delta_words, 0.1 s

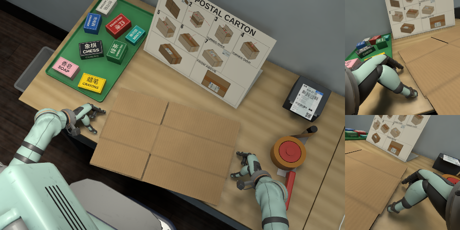R 230 1215 284, -50 85 17, 31 0 95, 47, tips 13 -2 105, 13 77 107, 5 37 62. L -242 1224 438, 50 85 -17, -31 0 -95, 46, tips 13 2 105, 13 -77 107, 5 -37 62. Base. Camera 1245, 1 94 35, 100 -1 0

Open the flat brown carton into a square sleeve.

R down 5 close 1t500500500i499504498m500500500 L down 4 near 1 tipaway 0 close 1t500500500i500496498m500500500 B500500500
